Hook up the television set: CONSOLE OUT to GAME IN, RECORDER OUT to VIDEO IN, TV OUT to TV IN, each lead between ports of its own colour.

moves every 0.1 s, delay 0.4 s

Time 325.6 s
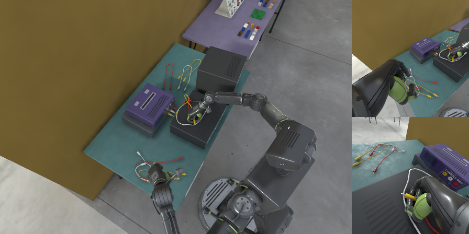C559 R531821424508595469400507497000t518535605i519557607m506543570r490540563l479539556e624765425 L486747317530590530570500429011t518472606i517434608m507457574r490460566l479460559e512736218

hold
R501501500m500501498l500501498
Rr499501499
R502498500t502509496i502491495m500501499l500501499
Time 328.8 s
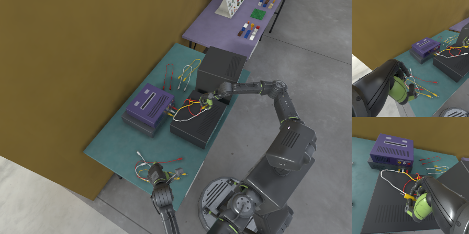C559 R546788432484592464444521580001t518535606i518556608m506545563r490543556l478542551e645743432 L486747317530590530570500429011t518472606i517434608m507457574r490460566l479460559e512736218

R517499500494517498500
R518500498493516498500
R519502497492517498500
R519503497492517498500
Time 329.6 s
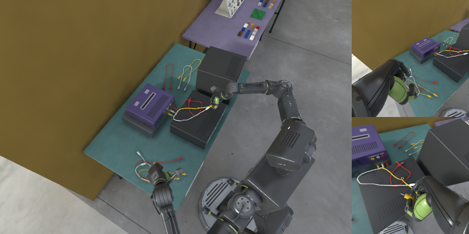C559 R559787432470586460493540591001t518535606i518556608m506545563r490543556l478542551e653743432 L486747317530590530570500429011t518472606i517434608m507457574r490460566l479460559e512736219

R516505495493511500500
R512502496495508501500
R507502497497504500500
hold
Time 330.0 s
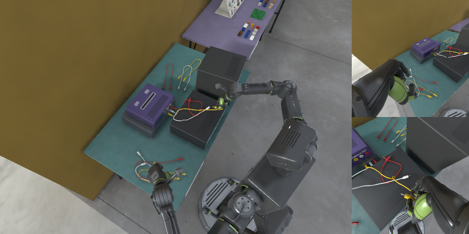C559 R566789430462582457511550586001t518535606i518556608m506545563r490543556l478542551e658743431 L486747317530590530570501429011t518472606i517434608m507457574r490460566l479460559e512735218

hold
R501499500
hold
hold
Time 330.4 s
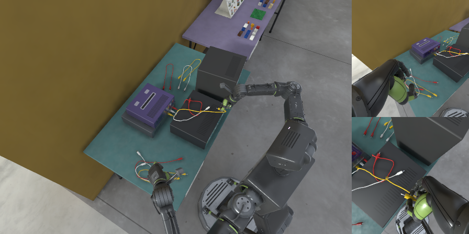C559 R571791428456578456522557579001t518535606i518556608m506545563r490543556l478542551e663744430 L486747317530590530570500429011t518472606i517434608m507457574r490460566l479460559e512736219

R506505496500502500500
R512511493499505500500
R516517490499507500500
R519521488499508499500
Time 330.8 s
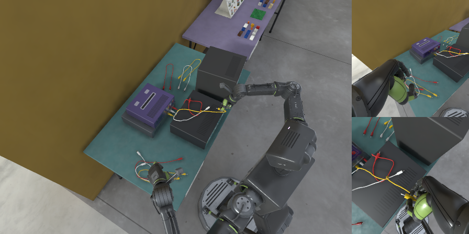C559 R571791428456578456522557579001t518535606i518556608m506545563r490543556l478542551e663744430 L486747317530590530570500429011t518472606i517434608m507457574r490460566l479460559e512736219

R519522487499508499500
R518522486498508499500
R518522485498509499500
R517522485498509499500
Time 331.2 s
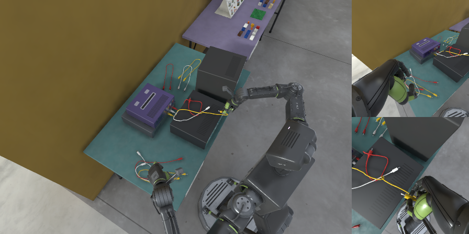C559 R576797425453578458528558577001t518535606i518556608m506545563r490543556l478542551e667745429 L486747317530590530570500429011t518472606i517434608m507457574r490460566l479460559e512736219

R516521486498509500500
R514519487498508500500
R512516488498507500500
R509513491498505500500
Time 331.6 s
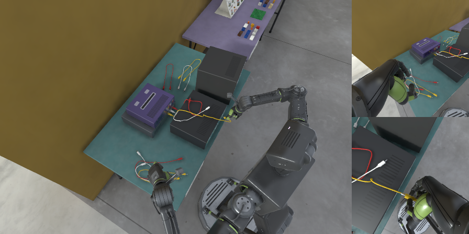C559 R584808418448578464540559570001t518535606i518556608m506545563r490543556l478542551e673749426 L486747317530590530570500429011t518472606i517434608m507457574r490460566l479460559e512736219

R507510493499504500500
R505507494499503500500
hold
R502500499
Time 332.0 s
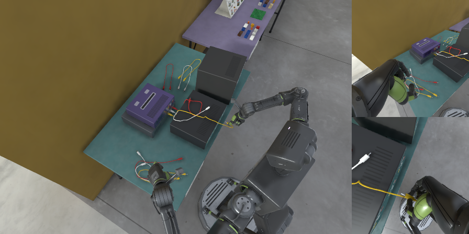C559 R588815414445577467547561564001t518535606i518556608m506545563r490543556l478542551e676751425 L486747317530590530570500429011t518472606i517434608m507457574r490460566l479460559e512736219

hold
hold
hold
hold
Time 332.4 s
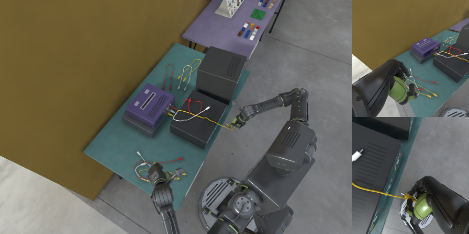C559 R589818412444576468549562562001t518535606i518556608m506545563r490543556l478542551e677752424 L486747317530590530570500429011t518472606i517434608m507457574r490460566l479460559e512736219

hold
hold
hold
hold
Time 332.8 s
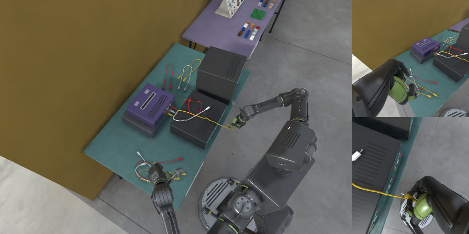C559 R589818412444576468549562562001t518535606i518556608m506545563r490543556l478542551e677752424 L486747317530590530570500429011t518472606i517434608m507457574r490460566l479460559e512736219

hold
hold
hold
hold
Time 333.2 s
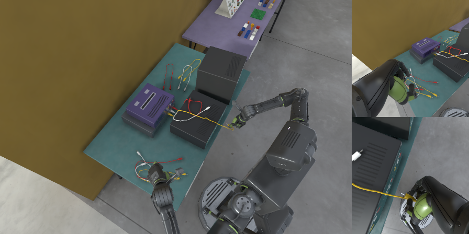C559 R589818412444576468549562562001t518535606i518556608m506545563r490543556l478542551e677752424 L486747317530590530570500429011t518472606i517434608m507457574r490460566l479460559e512736219

hold
hold
hold
hold
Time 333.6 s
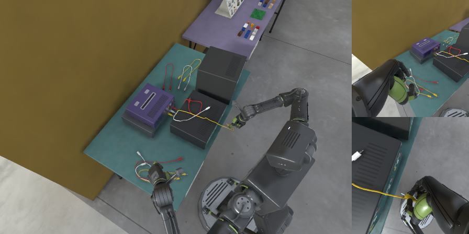C559 R589818412444576468549562562001t518535606i518556608m506545563r490543556l478542551e677752424 L486747317530590530570500429011t518472606i517434608m507457574r490460566l479460559e512736219

R499504496499500503500
R496510492497500505500
R493514489495500507500t501508497i502491495l501500500e500502500
R491516488494500509500t501507497i502492495e500504499
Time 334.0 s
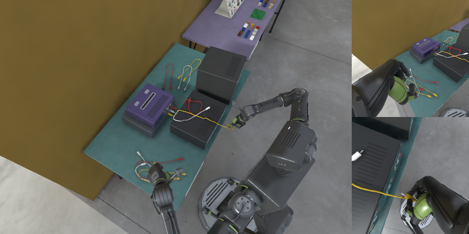C559 R589818412444576468549562562001t518535606i518556608m506545563r490543556l478542551e677752424 L486747317530590530570500429011t518472606i517434608m507457574r490460566l479460559e512736219

R489518489493500510500t501509496i502490494
R489519489492500510500t501511495i502489493
R490516492493500509500t501513494i502487492
R491513494494501507500t502514492i503486490
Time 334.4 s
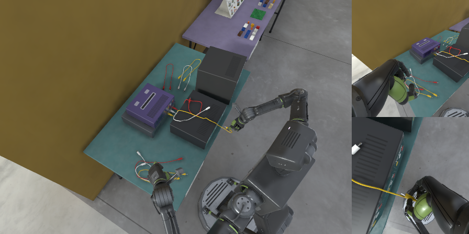C559 R586824408436568463542570557001t518534606i519556608m506545563r490543556l478542551e677754424 L486747317530590530570500429011t518472606i517434608m507457574r490460566l479460559e512736219

R493510495495501506500t502516491i503484488
R494507496496500505500t502515492i502485489
R498504498t501510495i502489493m500500499
R500501499t500506497i502492495r500500499l500500499
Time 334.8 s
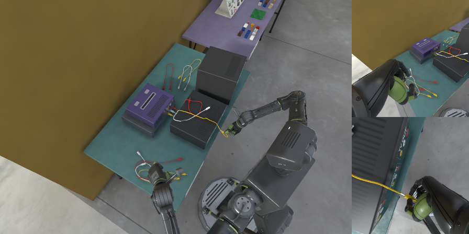C559 R580831404428555457532581549001t518535606i520556608m506545563r490543556l478542551e676758423 L486747317530590530570500429011t518472606i517434608m507457574r490460566l479460559e512736219

Rt500508497i501491496
R501499500t500509496
Rl500500501
hold
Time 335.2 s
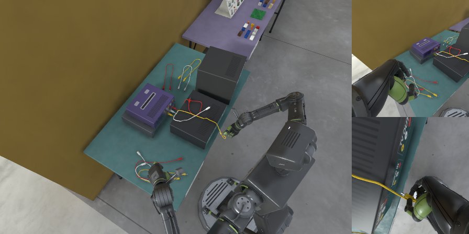C559 R578833403426550455528584546001t519535606i520556608m506545562r490543556l478542551e676759423 L486747317530590530570500429011t518472606i517434608m507457574r490460566l479460559e512736219

hold
hold
hold
R500500499
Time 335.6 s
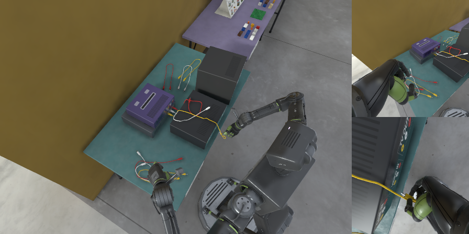C559 R578833403426550455528584546001t518535606i519556608m506545562r490543555l478542551e676759423 L486747317530590530570500429011t518472606i517434608m507457574r490460566l479460559e512736219

hold
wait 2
R498500503499497498500
R496501507498493496500
R493505511497489495500
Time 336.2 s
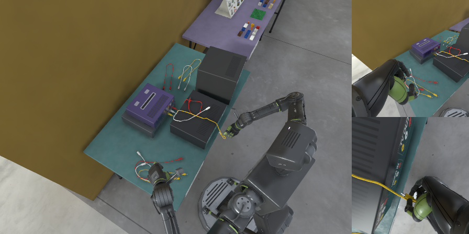C559 R578833403426550455528584547001t518535606i519556608m506545562r490543555l478542551e675760423 L486747317530590530570500429011t518472606i517434608m507457574r490460566l479460559e512736219

R492509512497488495500
R493512510498490496500
R496515506498494498500
R499514503499497499500
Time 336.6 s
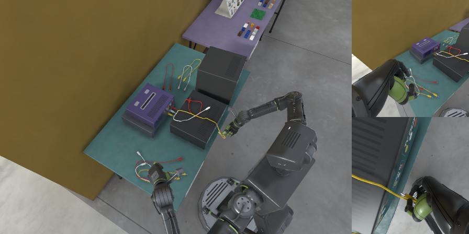C559 R576834406433552447528584547001t518535606i519556608m506545562r490543555l478542551e671759425 L486747317530590530570500429011t518472606i517434608m507457574r490460566l479460559e512736219

R501511501500499499500t501510495i502490494m500500501r500500501l501500500
R501506499t501512494i502488493
R501503498t501514493i503487492
Rt501516492i502485490
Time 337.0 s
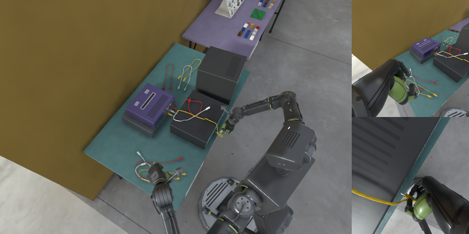C559 R574840409441553439526584547001t518534606i519556608m506545562r490543555l478542551e666761426 L486747317530590530570500429011t518472606i517434608m507457574r490460566l479460559e512736219

Rt501518491i502484489
Rt501519489i504482488
hold
hold
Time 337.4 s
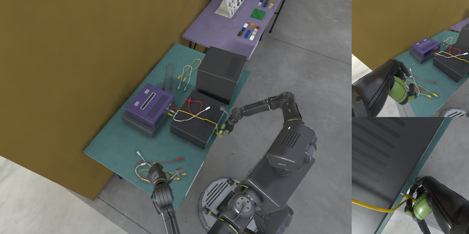C559 R574842409442553438527584547001t519534606i519556608m506545563r490543556l478542551e665763426 L486747317530590530570500429011t518472606i517434608m507457574r490460566l479460559e512736219

R500500501501496501500
R497500503502493503500
R496500503
R497499502501499501500t501518490i503483489
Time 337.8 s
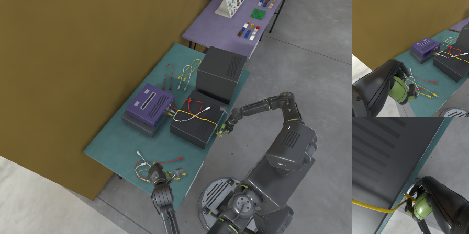C559 R574842409442553439527584547001t519535606i519555608m506545563r490543556l478542551e665763426 L486747317530590530570500429011t518472606i517434608m507457574r490460566l479460559e512736219

R497499502t501513493i503487492m500500499r499500499
R496499502t500510496i501491495l500500499
R496499502500501499500
R496499502499502498500i502490494
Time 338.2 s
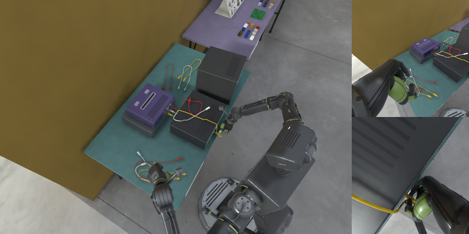C559 R573842410444553436522584550001t518535606i519556609m506545563r490543556l478542551e663763426 L486747317530590530570500429011t518472606i517434608m507457574r490460566l479460559e512736219

R497498502t502512494i503488493m500500501
Rt503514493i503487491l500500501e496497502
Rt503515492i503485490
Rt503517491i504484489
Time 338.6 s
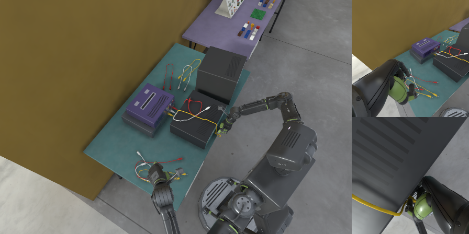C559 R571843411444553436524584550001t516535606i518556609m506545562r489543555l478542550e662764426 L486747317530590530570500429011t518472606i517434608m507457574r490460566l479460559e512736219

R498498501500500500500t503520488i504481486l501500500
R496498502499501498500
R495498503498503496500
R493498504497504495500
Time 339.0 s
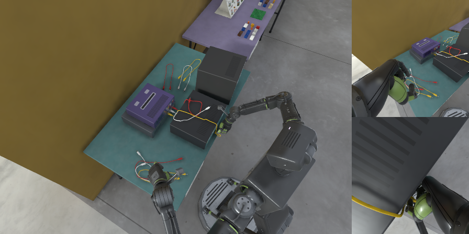C559 R571842411444553436524584549001t516535606i519556609m506545563r489543555l477542551e661763427 L486747317530590530570500429011t518472606i517434608m507457574r490460566l479460559e512736219

R492498504497504495500
R492498504497504495500
R491498505498504495500
R491498506498504496500
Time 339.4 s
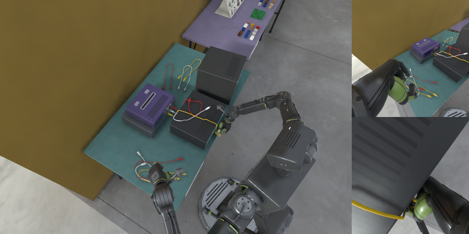C559 R570842411445554436530584546000t515535606i519556609m506545563r489543555l478542551e658763427 L486747317530590530570501429011t518472606i517434608m507457574r490460566l479460559e512736219

R490498506498503498500
R491498506499502499500
hold
R492497505
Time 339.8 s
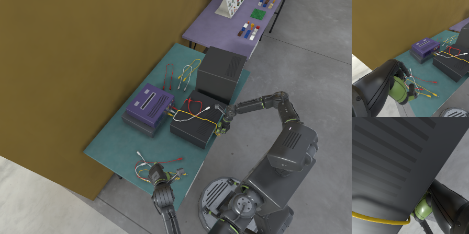C559 R570842412446556437539583540000t512536606i519556609m506545563r489543555l478542551e655764427 L487747316530590530570501429011t518472606i517434608m507457574r490460566l479460559e512736219

R492497505501500501500
hold
R493498505501500502500
R496498503503497505500
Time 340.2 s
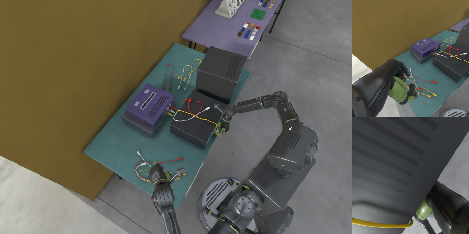C559 R569842412446556437541583538000t511536605i519556609m506545563r489543555l478542551e654764428 L487747316530590530570501429011t518472606i517434608m507457574r490460566l479460559e512736219

R498499501505494508500
R499500501504495507500
R498500501
R496500502499501499500
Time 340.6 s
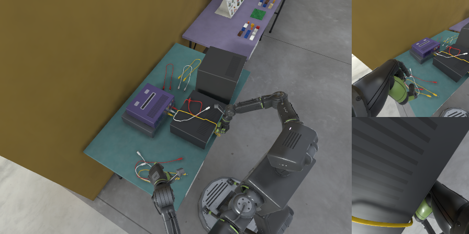C559 R569842412445556437538583540000t511536606i519556609m506545563r489543555l478542551e655764427 L486747316530590530570501429011t518472606i517434608m507457574r490460566l479460559e512736219

R493500504497504495500
R490500506496505493500
R488499507497505494500
hold
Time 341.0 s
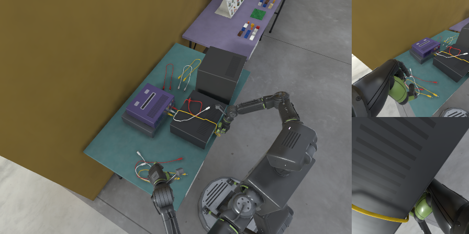C559 R569842412445555437533584544000t512536606i519556609m506545563r489543555l478542551e657764427 L486747316530590530570501429011t518472606i517434608m507457574r490460566l479460559e512736219

R490499506500501500500
hold
hold
R494499504503497505500
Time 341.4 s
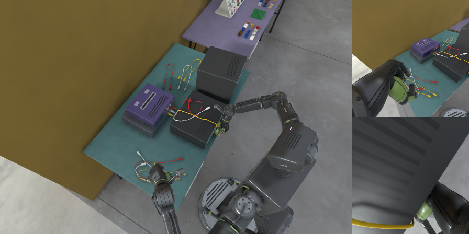C559 R569842412446557438543582537000t510536605i519555608m506545563r489543555l478542551e653764428 L487747316530590530570501429011t518472606i517434608m507457574r490460566l479460559e512736219

R497498502505494509500
R498497502504495507500
R497496502
R494497503499502499500
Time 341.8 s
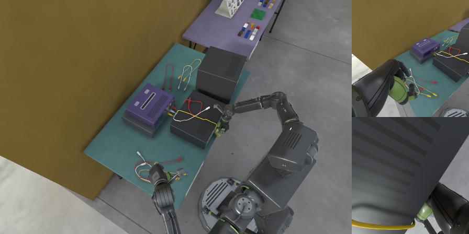C559 R569842412446557438542582538000t509536605i519555608m506545563r489543555l478542551e653764428 L487747316530590530570501429011t518472606i517434608m507457574r490460566l479460559e512736219

R491497505497504496500
R490497506497504495500
R488497506498503497500
R489497507499502499500
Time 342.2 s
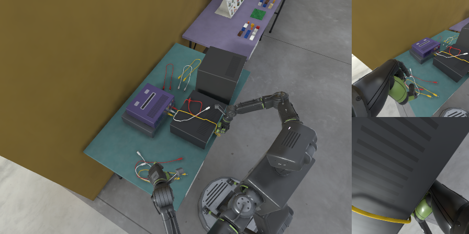C559 R569842412446556437536583542000t511536605i519555609m506545563r489543555l478542551e656764427 L486747317530590530570500429011t518472606i517434608m507457574r490460566l479460559e512736219

hold
R490497506
hold
R491497506502500502500
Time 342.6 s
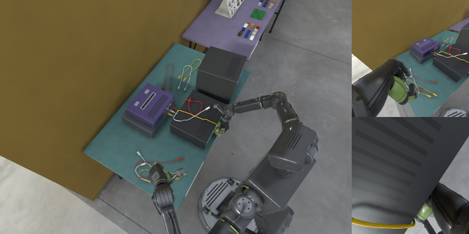C559 R569842412446556437543582537000t509536605i519555608m506545563r489543555l478542551e653764427 L487747316530590530570501429011t518472606i517434608m507457574r490460566l479460559e512736219

R493497504503497506500
R496498502505494509500
R497498502504495507500
R496499502
R493499503499502499500
